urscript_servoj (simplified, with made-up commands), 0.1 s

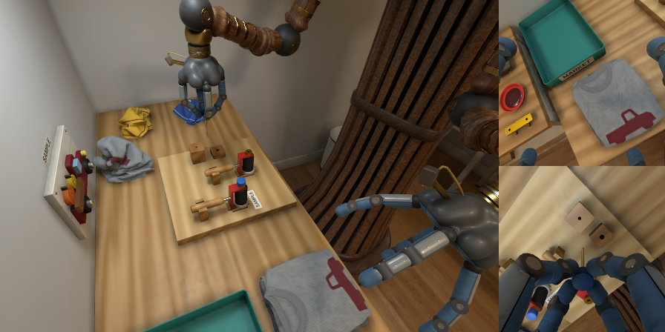R joints 59 20 -63 108 19 -115 -153, 589 -309 251, 1 -1 -100, -96 28 -1, 21, tips 0 -19 178, 21 0 178, 0 22 178, -20 0 179. L joints 26 -7 0 120 32 -84 65, 603 325 276, 62 -29 -73, -16 -96 24, 195, tips 0 110 179, 110 0 179, 0 -110 179, -110 0 179. Torso joints 607. Base. Camera 923 337 699, -46 -56 -69, -79 61 3
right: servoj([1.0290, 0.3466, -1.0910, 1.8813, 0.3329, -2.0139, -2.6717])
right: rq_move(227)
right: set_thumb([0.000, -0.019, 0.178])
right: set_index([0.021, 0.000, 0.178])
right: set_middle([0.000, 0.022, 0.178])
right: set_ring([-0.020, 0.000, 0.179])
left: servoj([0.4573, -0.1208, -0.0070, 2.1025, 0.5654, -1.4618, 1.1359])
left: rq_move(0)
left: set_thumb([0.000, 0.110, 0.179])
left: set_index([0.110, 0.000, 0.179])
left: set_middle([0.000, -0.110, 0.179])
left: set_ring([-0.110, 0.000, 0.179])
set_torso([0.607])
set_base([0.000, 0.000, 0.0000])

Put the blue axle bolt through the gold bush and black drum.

right: servoj([1.1404, 0.3997, -1.2993, 1.9460, 0.4279, -2.0180, -2.6653])
right: rq_move(247)
right: set_thumb([0.000, -0.006, 0.172])
right: set_index([0.003, 0.000, 0.168])
right: set_middle([0.000, 0.002, 0.168])
right: set_ring([-0.002, 0.000, 0.168])
left: servoj([0.4573, -0.1217, -0.0069, 2.1022, 0.5652, -1.4605, 1.1351])
set_base([0.000, 0.000, 0.0003])
